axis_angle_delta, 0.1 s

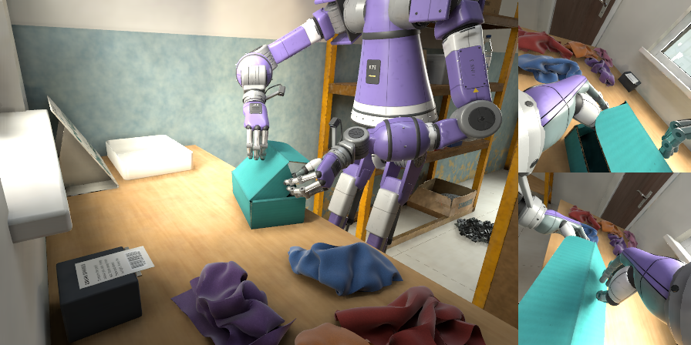R 455 -9 908, -1 0 -100, 49 87 -1, 17, tips 15 31 124, 21 63 125, 4 63 125, -12 64 122. L 443 111 859, 72 -55 -41, -54 -83 16, 0, tips 16 -38 124, 21 -51 125, 3 -52 124, -12 -51 121. Base. Camera 932 722 1155, -51 -79 -33, -84 54 2

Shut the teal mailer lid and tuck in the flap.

right position: -0.5 0.2 -0.6; gripper: 1.8; thumb: 0.0 0.0 0.0; index: 0.0 -0.1 0.0; middle: 0.0 0.0 0.0; ring: 0.0 0.0 0.0
left position: 0.0 0.0 0.0; rotation: -0.78 0.63 0.02 0.4; thumb: 0.0 -3.2 -1.6; index: -0.1 0.9 -0.4; middle: 0.2 1.0 -0.5; ring: 0.1 0.5 -0.3
base: 0.0 0.0 0.0
